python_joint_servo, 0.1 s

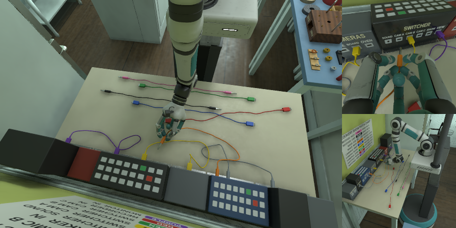R joints -1 58 134 14 -67 147, 532 -47 88, 79 -21 -57, -60 -45 -66, 23, tips 0 -28 146, 27 -9 147, 6 8 145, 12 -17 93, -8 -3 146. Torso joints 856. Base. Camera 707 59 735, -39 -15 -91, -22 97 -7
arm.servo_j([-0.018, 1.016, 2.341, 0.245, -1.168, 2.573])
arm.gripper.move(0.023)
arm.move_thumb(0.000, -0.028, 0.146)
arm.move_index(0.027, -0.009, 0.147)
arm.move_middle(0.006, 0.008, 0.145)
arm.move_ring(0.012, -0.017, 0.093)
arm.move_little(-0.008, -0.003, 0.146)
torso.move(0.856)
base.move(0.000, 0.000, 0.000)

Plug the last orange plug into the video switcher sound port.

arm.servo_j([0.087, 1.028, 2.328, 0.007, -1.175, 2.521])
arm.gripper.move(0.008)
arm.move_thumb(0.000, -0.028, 0.147)
arm.move_index(0.027, -0.009, 0.146)
arm.move_middle(-0.002, 0.001, 0.138)
arm.move_little(0.002, 0.002, 0.139)
